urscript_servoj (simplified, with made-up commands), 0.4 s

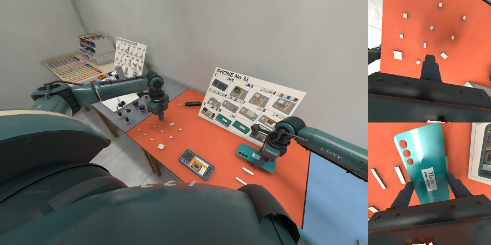R joints 73 31 -92 85 -104 77 -26, 495 -138 45, 1 1 -100, 99 -14 0, 77. L joints 59 64 -68 97 77 -86 -60, 449 361 101, 0 -1 -100, 100 -2 0, 0. Torso joints 391. Base. Head 28 47. Camera 99 37 559, 60 32 -73, 47 -88 0
right: servoj([1.2672, 0.5369, -1.6132, 1.4799, -1.8178, 1.3438, -0.4553])
right: rq_move(76)
left: servoj([1.0320, 1.1222, -1.1821, 1.7016, 1.3394, -1.4962, -1.0431])
left: rq_move(255)
set_torso([0.391])
set_base([0.000, 0.000, 0.0000])
set_head([0.4936, 0.8197])

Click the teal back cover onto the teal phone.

right: servoj([1.2616, 0.3587, -1.6218, 1.5194, -1.8571, 1.3928, -0.2384])
right: rq_move(80)
left: rq_move(254)
set_base([0.000, 0.000, 0.0001])
